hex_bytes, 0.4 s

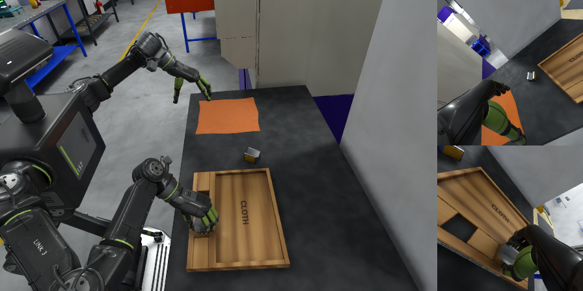R -102 660 420, 4 98 -21, 100 -4 -4, 35, tips 13 19 124, 21 68 125, 4 69 125, -13 70 122, -28 64 109. L -132 472 805, 1 100 0, -100 1 -3, 96, tips 15 12 123, 21 -106 124, 4 -106 125, -13 -107 122, -28 -104 102. Base. Camera 709, -5 65 75, 100 8 0

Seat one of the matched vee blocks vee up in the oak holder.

7F281A8418578727DFCAF8008008008008008008008008008008008008008008007FE8057FE800800800000800800800800800800800800800800800800800800800800800800
